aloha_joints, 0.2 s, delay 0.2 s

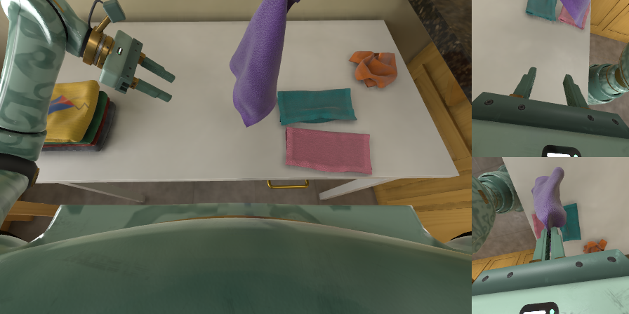R joints 135 24 -95 92 -100 123 -64, 449 -91 1180, -1 -1 -100, 100 -1 -1, 5. L joints 42 41 -21 111 128 -111 -9, 457 168 956, -1 -71 -70, -100 0 2, 51. Torso joints 283. Base. Head 0 69. Camera 144 1 1292, 36 0 -93, 0 -100 0
[0.737, 0.722, -0.373, 1.932, 2.231, -1.932, -0.155, 0.46, 2.351, 0.424, -1.656, 1.603, -1.753, 2.152, -1.115, 0.05, 0.283, 0.000, 0.000, 0.000, 0.002, 1.200]

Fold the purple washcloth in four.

[0.736, 0.722, -0.372, 1.931, 2.232, -1.932, -0.156, 0.46, 2.350, 0.422, -1.655, 1.601, -1.753, 2.152, -1.115, 0.00, 0.283, 0.000, 0.012, 0.000, 0.001, 1.200]
